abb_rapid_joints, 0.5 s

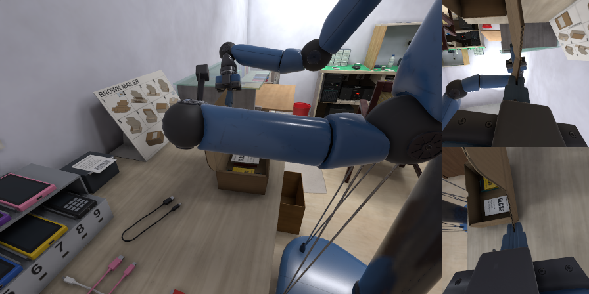R joints 6 23 74 34 -110 -95, 532 -144 992, -18 55 -82, 98 16 -11, 2. L joints 14 2 95 75 -93 81, 486 96 1072, 22 -94 -25, 96 15 25, 2. Torso joints 827. Base. Camera 266 567 1266, 34 -79 -51, -93 -37 -3
T_ROB_R: MoveAbsJ [5.9,22.9,74.3,33.9,-109.7,-95.3], vmax, fine, tool0;
T_ROB_R: g_MoveTo 1.8;
T_ROB_L: MoveAbsJ [14.2,1.9,94.5,75.4,-92.8,81.2], vmax, fine, tool0;
T_ROB_L: g_MoveTo 1.8;
Set_torso [827.4];
Set_base [0.0,0.0,0.0];

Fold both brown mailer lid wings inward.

T_ROB_R: MoveAbsJ [5.9,23.2,73.9,33.8,-109.9,-95.2], vmax, fine, tool0;
T_ROB_R: g_MoveTo 0.2;
T_ROB_L: MoveAbsJ [14.8,-2.9,97.1,77.4,-88.0,59.4], vmax, fine, tool0;
T_ROB_L: g_MoveTo 0.3;
Set_base [0.1,0.0,0.0];
